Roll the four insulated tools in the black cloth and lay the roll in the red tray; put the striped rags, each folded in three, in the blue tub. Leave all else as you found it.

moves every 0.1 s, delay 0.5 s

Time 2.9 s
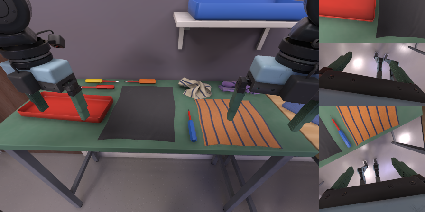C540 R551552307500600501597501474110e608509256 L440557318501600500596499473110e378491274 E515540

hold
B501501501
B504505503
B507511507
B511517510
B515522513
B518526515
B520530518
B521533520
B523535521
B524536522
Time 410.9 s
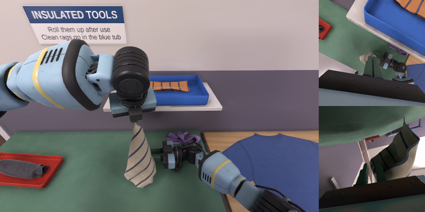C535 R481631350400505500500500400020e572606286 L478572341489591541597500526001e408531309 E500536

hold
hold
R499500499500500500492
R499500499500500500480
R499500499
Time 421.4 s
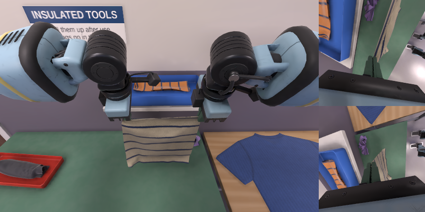C535 R529565337500593537503537407002e603527298 L475565337500593538503538407001e399524304 E500536

R500469503503500500500e496482495 L500469502503500500500
R499470504505500500500 L499470504504500500500
R500470505505500499500 L499470505505500500500
R500470507506500500500 L499470507506500500500e504484493
R500470509506500500500 L500470508506500501500
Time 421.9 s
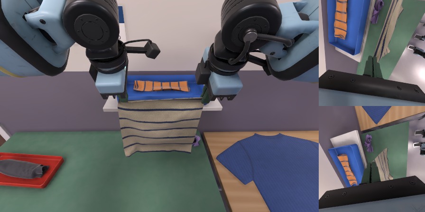C535 R529548337499591542503542409002e601519297 L474548337500591542503542409001e400516301 E500536

R500470509507500500500 L500470509506500501500
R501471509507500500500 L499472509507500500500
R500471510507500500500 L499471509507500500500
R500471510507501500500 L499471509507500500500
R500471510507501500500 L499471511507500500500
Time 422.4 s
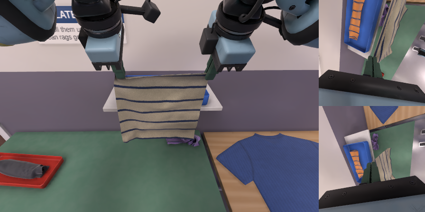C535 R529532339500587549503549413002e599511294 L474531339500587549503549413001e402508298 E500536

R500472511507500500500 L500472512506500500500
R500474516507500500500 L500474516506500501500
R500477521506500500500 L499478520506500501500
R500483526505500500500 L499485525505500500500e507495499
R500489529504500500500 L498490529504499500500
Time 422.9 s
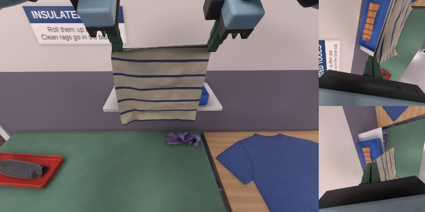C535 R529515345500581559503559420002e596505292 L474515344500580560503560420001e405502296 E500536

R500495530504500500500 L498494530504499500500
R500498530 L499498530503500500500
R500504527502500500500 L499504527
R500510523 L499511523501500501500
R500515515 L500515515
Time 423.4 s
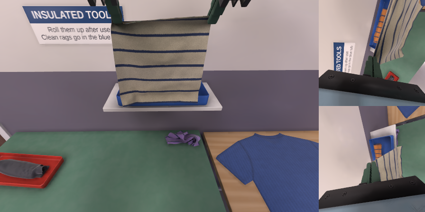C535 R529503354500574567503567426002e591501292 L475503354500574567503567426001e410498295 E500536

R500515506501500500500 L500515507501500500500
R501513501 L499513501
R500509500 L499509499
R500504500
R501502500 L500502501
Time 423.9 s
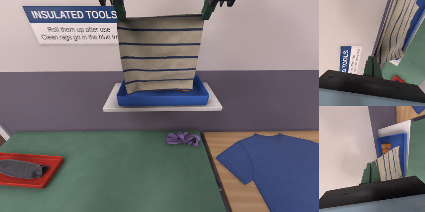C535 R529503369500571570503570429002e586503296 L474503369500571570503570429001e415500298 E500536

hold
L500501500
hold
hold
hold
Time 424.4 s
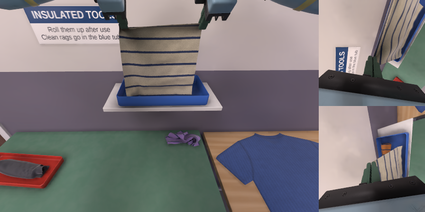C535 R529508371499571571503571430002e588506297 L474508370500571571503571429001e413503299 E500536

hold
hold
hold
hold
hold
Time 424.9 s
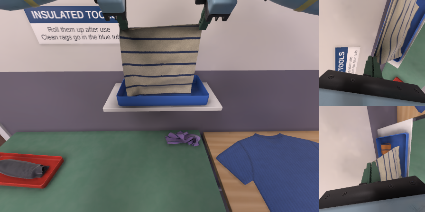C535 R529509371499571571503571429002e588506297 L474509370500571571503571429001e413503299 E500536

hold
hold
hold
hold
hold
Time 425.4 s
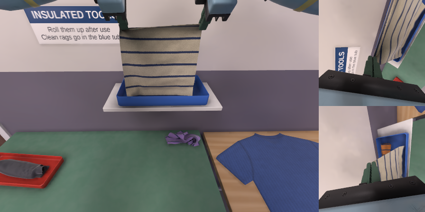C535 R529509371499571571503571429002e588506297 L474509370500571571503571429001e413503299 E500536

hold
hold
hold
R500502500 L500502500
R500505500 L500505500
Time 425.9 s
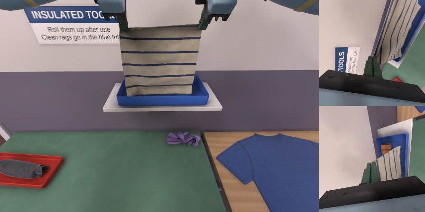C535 R529509371499571571503571429002e588506297 L474509370500571571503571429001e413503299 E500536

R500510501 L499510501
R501513501 L499512501
R501514501 L500514502
R500513502 L500514502e496503500
R500514503499500500500 L499514503
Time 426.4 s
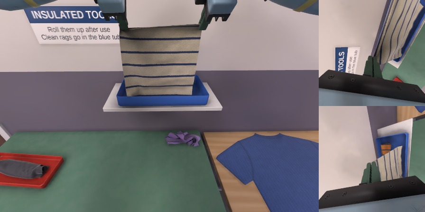C535 R529509371499571571503571429002e588506297 L475509370500571571503571429001e413503299 E500536

R500514505 L499513504499500500500
R501514507498500500500 L500515507498500500500
R501512509 L500512510
R500510510 L499510511499500501500
R500509511499500499500 L499509510
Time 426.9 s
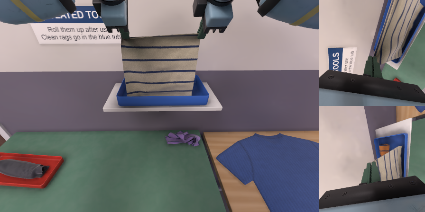C535 R529516371499571571503571429002e590509298 L475516371500571571503571429001e411506300 E500536

R500509511 L499510510499500500500
R500510510 L499511510
R500511510499501500500 L499511510499499500500
R500511510 L500510510499499500500
R500511509 L500511510499500500500
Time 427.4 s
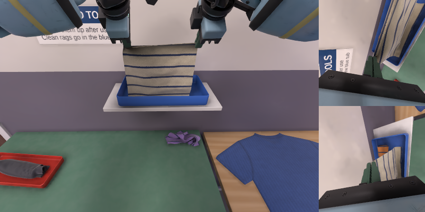C535 R529523375499572569503569428002e590513300 L474522375500572569503569428001e411510302 E500536

R501512509499500500500 L499512509499500501500
R500512507 L499512506499500501500
R500512504499500500500 L500513504499500500500
R500510502 L499511502499500500500
R501507501499500500500 L499506501499500500500
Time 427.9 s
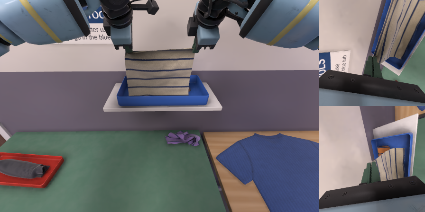C535 R529528381500574567503567426002e587515302 L474528381500574568503568426001e413513304 E500536

L500502500
L500501500
hold
hold
hold
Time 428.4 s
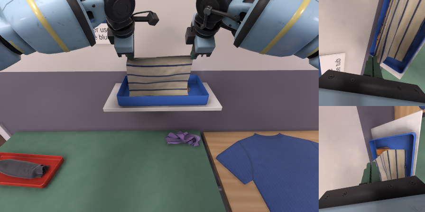C535 R529534384500575566503566425002e586518303 L474534384500575566503566425001e414516306 E500536

hold
hold
hold
hold
hold
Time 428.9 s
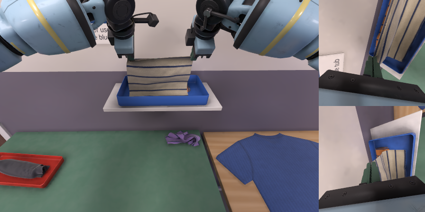C535 R529535384500575566503566425002e587519304 L474535384500575566503566425001e414516306 E500536

R500502499 L500501499
R500504497 L500503497499500500500
R501506494499500500500 L500507494
R501508491498500500500 L500509492498500500500
R501510490498500499500 L499509491
R500510490498500499500 L499509490498500500500
R500510490497500500500 L499510490498500501500e495499499
R501510490497500500500 L500509490498499501500
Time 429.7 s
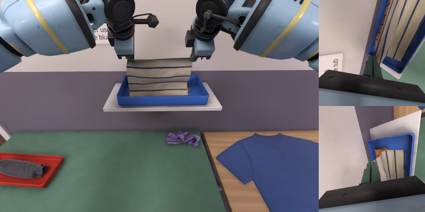C535 R529536384500576566503566425002e587519303 L474536383500576565503565424001e413517306 E500536

R501510490497500500500 L500509490497499500500
R501508490498501500500e505499497 L500508490497500500500
R500509490497501500500 L499510490497500500500
R500509490497500500500 L499510490497500500500
R501511490497500500500 L500510490497500500500
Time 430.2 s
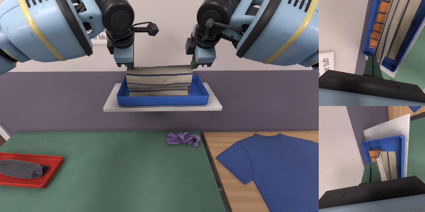C535 R529541378500578562503562422002e590521303 L474541378500578563503563422001e410518306 E500536

R501510491497500499500 L501510491497500501500
R501510492496500499500 L500510492497500501500
R500510492496500500500 L500511493496500500500
R500509494497500500500 L499509495
R500506497498500500500 L499505497498500500500
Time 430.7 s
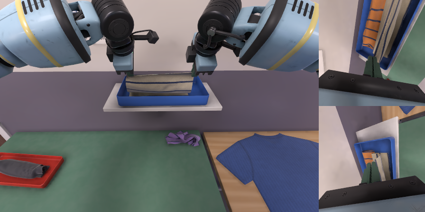C535 R529546373500581558503558419002e593522302 L474546372500581558503558419001e408519305 E500536

L500502498
hold
hold
hold
hold
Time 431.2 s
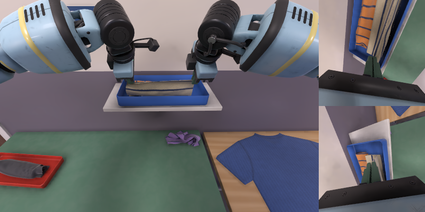C535 R529551369500584554503554416002e594524302 L474551369500584554503554416001e407521306 E500536

R500503499498500500500 L499502500498500500500
R501506500497500500500 L500505500497500500500
R501509501495500500500 L500510501495500500500
R500512502493500500500 L499513503493500500500
R500513505493500499500 L499514505493500500500
R500512509493500499500 L500513508493500500500
R500510511494500500500 L500510510494500500500
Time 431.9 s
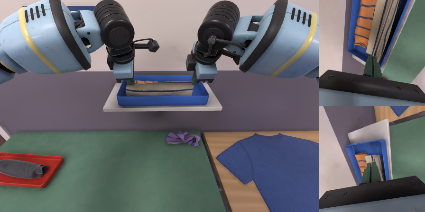C535 R529552368500585553503553415002e594524302 L474552368500585552503552415001e407521306 E500536

R500508512495500500500 L499508511495500500500
R500506512495500500500 L500506512495500500500
R500505512495501499500 L499505513495500500500
R501505512496501499500 L500506513496500500500
R500506512496500500500 L499506513496500500500
